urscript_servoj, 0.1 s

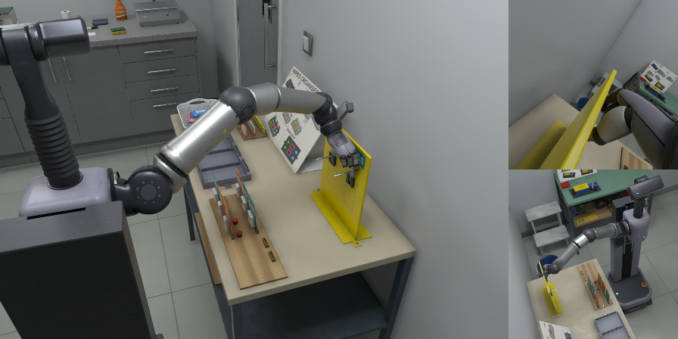R joints 152 50 -54 56 136 72 -49, 174 -725 1071, 2 -32 -95, -100 -5 -1, 15, tips 13 20 104, 13 58 105, 5 37 52, -8 36 47. Torso joints 809. Base. Camera -706 -210 1744, 80 -20 -57, -26 -97 -1
servoj([2.6508, 0.8768, -0.9493, 0.9730, 2.3762, 1.2486, -0.8512])
rq_move(208)
set_thumb([0.013, 0.020, 0.104])
set_index([0.013, 0.058, 0.105])
set_middle([0.005, 0.037, 0.052])
set_ring([-0.008, 0.036, 0.047])
set_torso([0.809])
set_base([0.000, 0.000, 0.0000])

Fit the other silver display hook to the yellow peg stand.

servoj([2.6414, 0.8901, -0.9393, 0.9536, 2.3771, 1.2615, -0.8634])
rq_move(255)
set_thumb([0.014, 0.031, 0.101])
set_index([0.014, 0.048, 0.102])
set_base([0.000, 0.000, 0.0002])
